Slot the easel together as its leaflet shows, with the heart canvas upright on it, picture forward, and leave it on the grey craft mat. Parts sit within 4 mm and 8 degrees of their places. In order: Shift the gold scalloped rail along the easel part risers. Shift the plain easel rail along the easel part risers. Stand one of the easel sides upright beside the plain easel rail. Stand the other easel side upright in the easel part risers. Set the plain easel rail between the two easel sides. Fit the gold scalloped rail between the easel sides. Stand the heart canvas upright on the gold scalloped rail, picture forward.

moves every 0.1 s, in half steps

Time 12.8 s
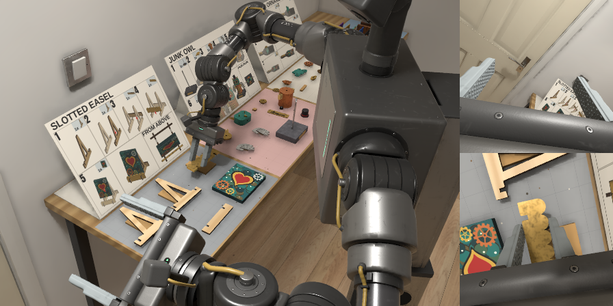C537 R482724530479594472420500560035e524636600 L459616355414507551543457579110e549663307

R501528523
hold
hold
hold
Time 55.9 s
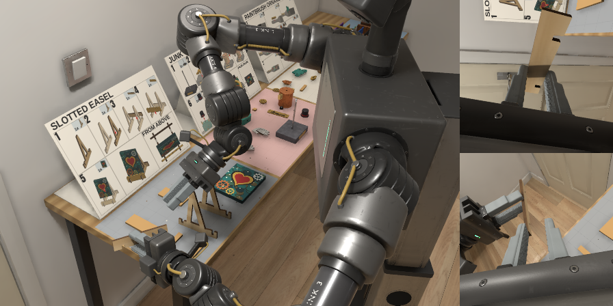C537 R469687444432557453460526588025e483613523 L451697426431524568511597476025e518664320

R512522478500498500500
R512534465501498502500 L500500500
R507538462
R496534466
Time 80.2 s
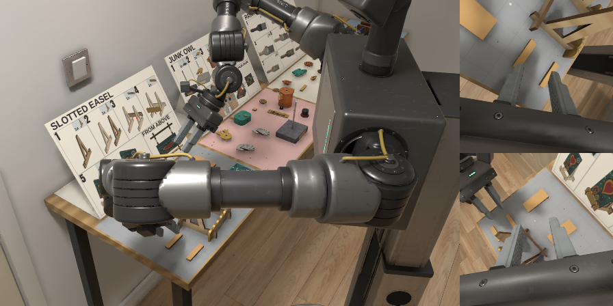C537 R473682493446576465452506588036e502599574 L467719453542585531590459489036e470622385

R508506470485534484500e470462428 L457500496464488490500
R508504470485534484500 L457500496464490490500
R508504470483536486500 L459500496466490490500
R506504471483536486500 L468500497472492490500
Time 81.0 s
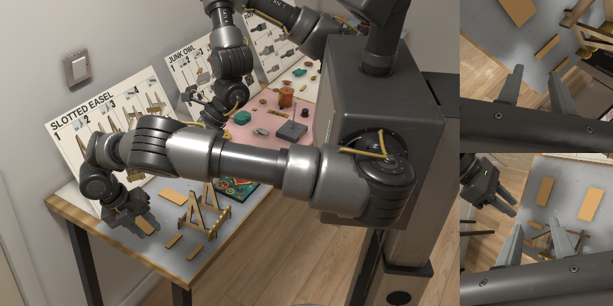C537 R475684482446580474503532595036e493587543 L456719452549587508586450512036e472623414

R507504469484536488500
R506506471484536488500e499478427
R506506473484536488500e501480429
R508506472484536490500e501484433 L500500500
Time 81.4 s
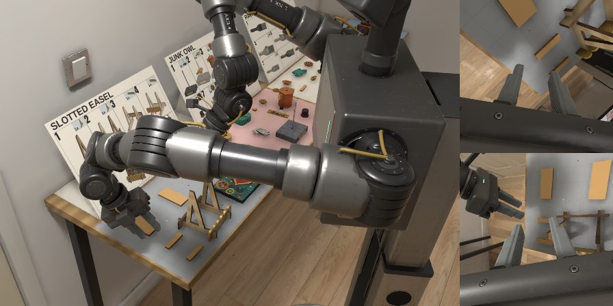C537 R477686476447582478530542586036e492583528 L456719452549587508586450512036e472623414

R508504470484536490500e503488434
R508504470484536490500e506490438
R508504470484536490500e507492441
R508506470485538492500e507492441
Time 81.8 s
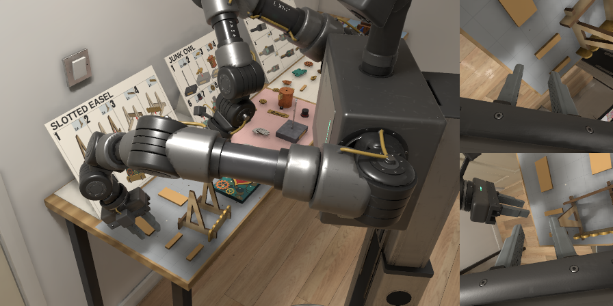C537 R478687469447583483553548570036e493581516 L456719452549587508586450512036e472623414

R506506471483538493500e510496443
R508506470483536493500 L500500500
R508504470485536492500
R508504470485538492500e498516467
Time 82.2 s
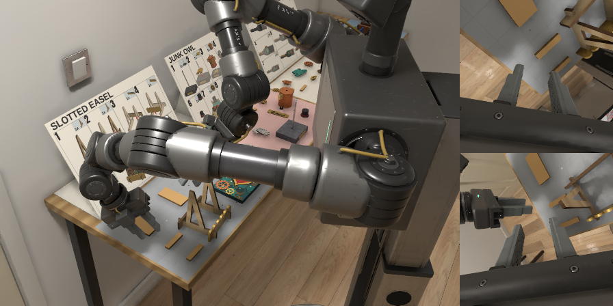C537 R480688463448584488571551548036e495580505 L456719452549587508586450512036e472623414

R508504472485538492500e494524473
R508506472483538493500
R506506471486536494500
R507504475488530495500
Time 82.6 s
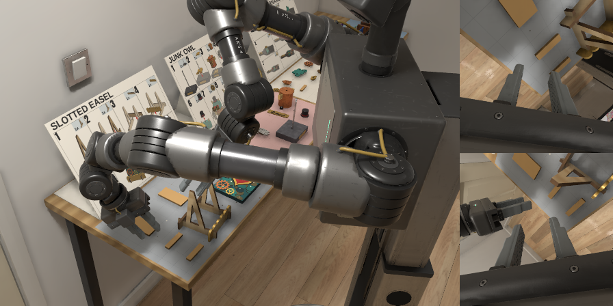C537 R481689458449586492583551522036e495584499 L456719452549587508586450512036e472623414

R506502479490524495500
R503502489493514498500
R501502498
hold
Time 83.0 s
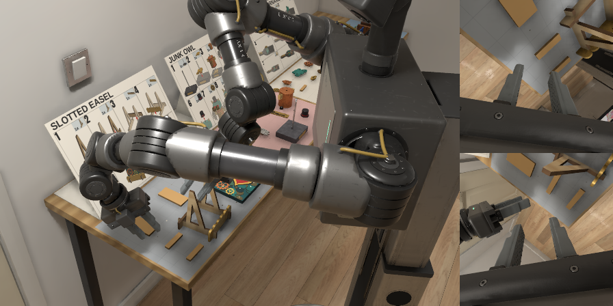C537 R482689456450586493585551512036e495584496 L456719452549587508586450512036e472623414

hold
hold
B500500497
B500500487
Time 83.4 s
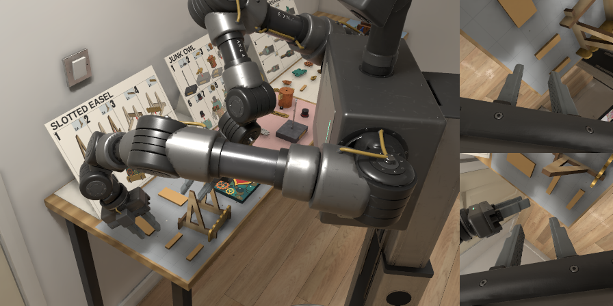C537 R482689456450586493585551512036e495584496 L456719452549587508586450512036e472623415

B500500472
B500500457
R500500506 L500500506 B500500446
L502500506 B501500437
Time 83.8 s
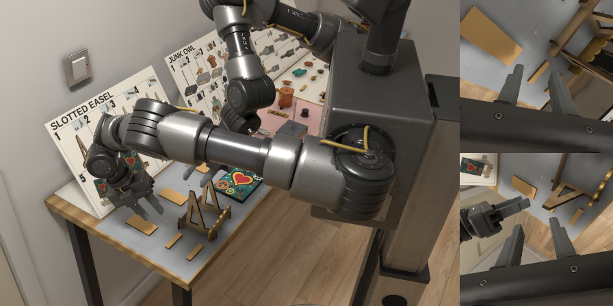C537 R482689471449586500586551500036e501584506 L457719471550587501587450500036e468623429

B501500431
R502498501 B500500428
L500498500 B500500426
B501500431
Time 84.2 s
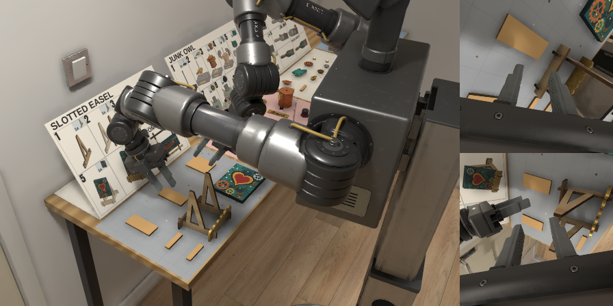C537 R488689494451586511584551482036e513584524 L463719499549587490585450481036e465623455

R500500500 B501500437
B500500447
L499500496500500500500 B500500457
B500500471
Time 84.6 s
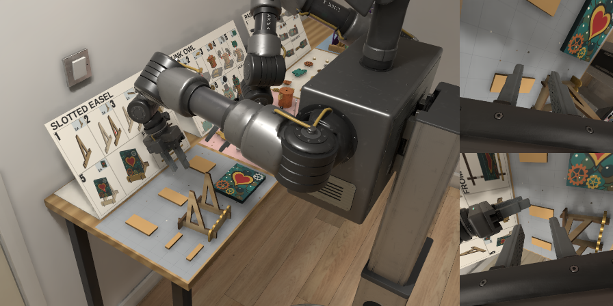C537 R495689509453586518581551469036e526584536 L471719517547587482581450469036e467623476

R501500496 B500500486
R498500494 L499500496 B494500490
B482500478
R503498497 B468501461
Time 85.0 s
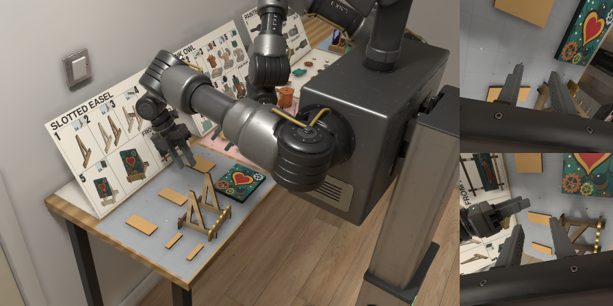C537 R499690510454587520579550466036e533585537 L475720520546586481579450465036e470623480

R515494500 L513494500 B460502449
B458502447
B463502455
B475501471
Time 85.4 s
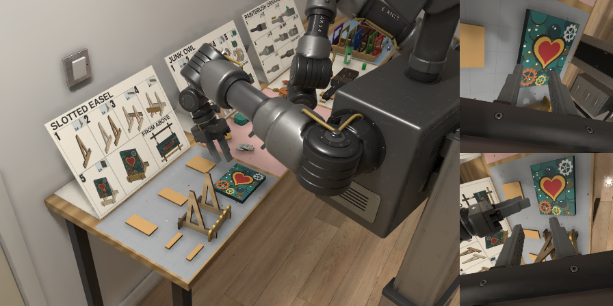C537 R525689512457586527573551454036e559584533 L503718525542587474573451453036e489623487

L485506500
R484506501 L484506501
hold
R501500502
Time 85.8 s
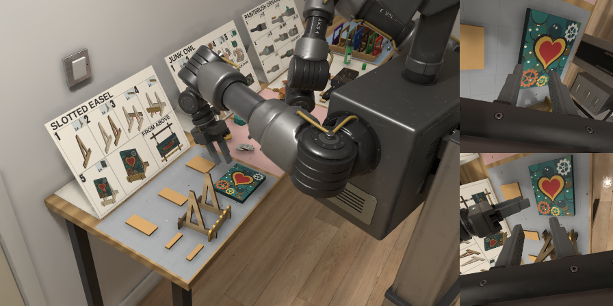C537 R524690511458586528572550453036e562585532 L502719525542587473572450452036e491623487

hold
hold
hold
hold
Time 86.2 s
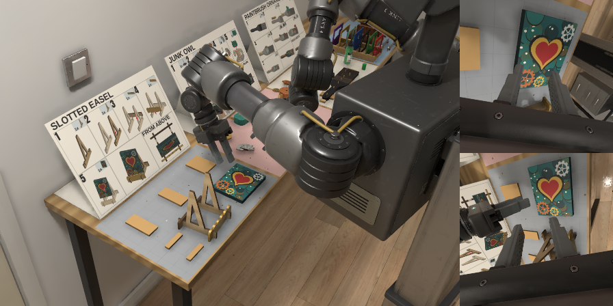C537 R526689511458586528572551453036e562584532 L504719525542587473572450452036e491623487

L498502501
hold
R504500499
R502524499e488540514 L502498499
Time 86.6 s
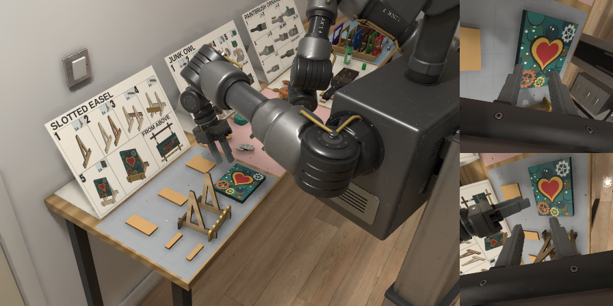C537 R525689511458586528572551453036e562584532 L504719525542587473572450452036e491623487

R500562500e474578518
R499596502 L499500502
R499608502e471618513 L501500502
R502604499e477622515
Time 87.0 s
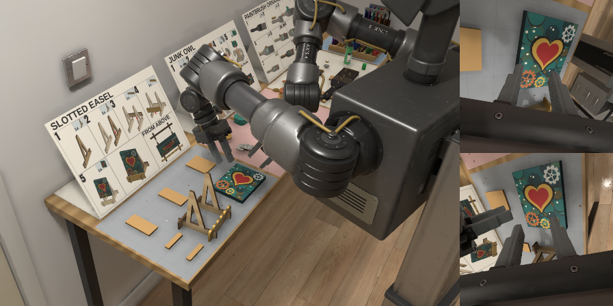C537 R525709512458586528572550453036e557603536 L504719525542587473572450452036e491623487

R504590499e488610516
R504558499e498574513
R502526499e499532504
R500504500
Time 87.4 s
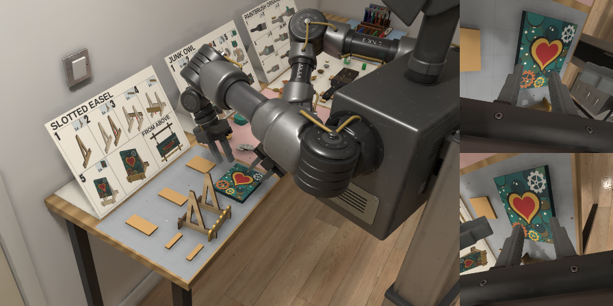C537 R526719512458586528572551453036e555619538 L504719525542587473572450452036e491623487

hold
hold
hold
R494520502 L504520499
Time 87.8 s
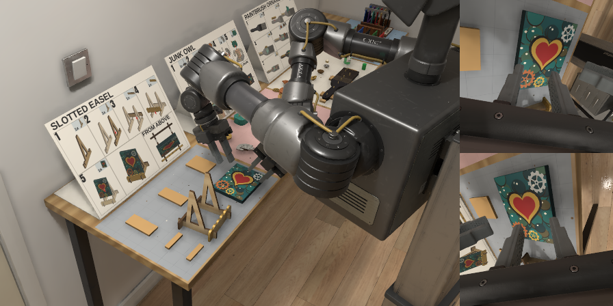C537 R526719512458586528572551453036e555619538 L504719525542587473572450452036e491623487

R489540503e507552515 L506542498
R487552506498500501500e512570526 L507554496e510550505
R490550507e513562523 L506552498501502502500
R493540504e510548514 L503542497
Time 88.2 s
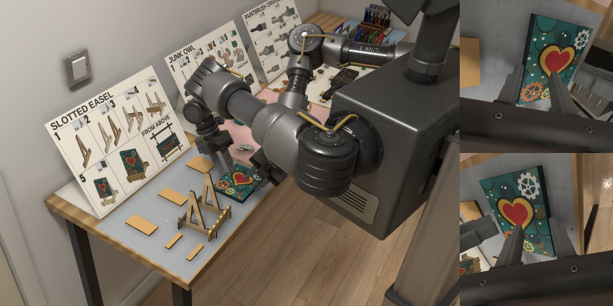C537 R523729513458586527572550452036e557630542 L505729525541587473572451452036e493631488

R496524501500502500500e509538508 L503526497
R498512501e510530512 L505512496
R494504502500500500500e508518514 L507504496500500500500
R491502505 L509502495
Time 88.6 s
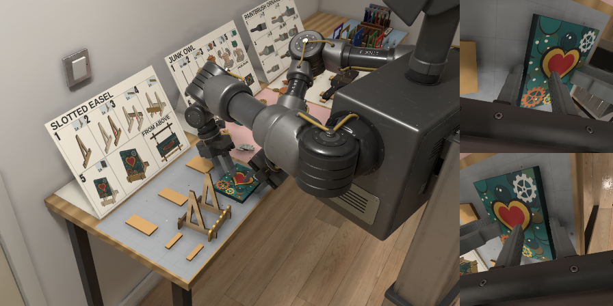C537 R522731513458587527572550452037e559636544 L506732524541587473572451452036e494634488

R490502507 L509502495
R492502507
hold
hold
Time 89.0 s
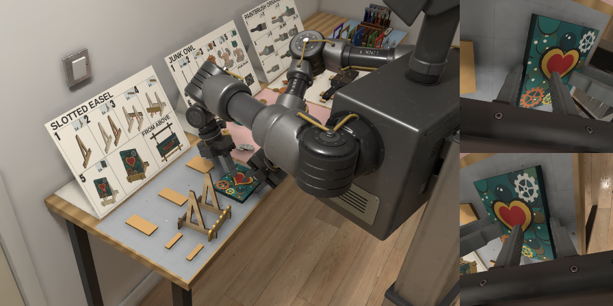C537 R522731513459587527573549452038e559636544 L506732524540588473573452451037e493633488

R492486507 L505486496
R492468507 L507468496
R493452506 L507452496
R497448503 L508448493
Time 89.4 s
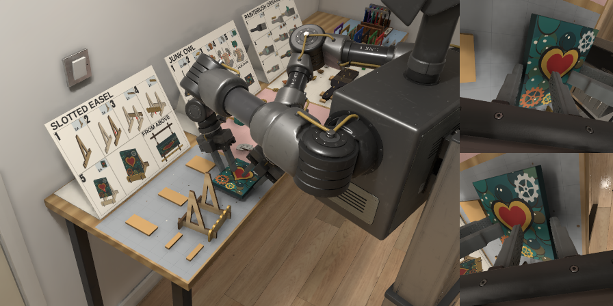C537 R522725513459587527573549452038e559632545 L506725524540588474573452451038e491628487

R495462504 L508464493
Le496500499
R493496506
L508502498
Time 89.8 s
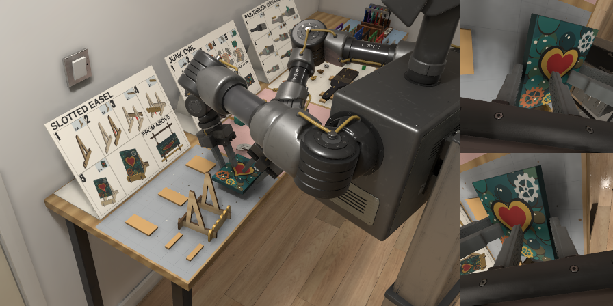C537 R522722513459587527573549452039e559629545 L506722524540588474573452451038e490626486

hold
hold
hold
hold
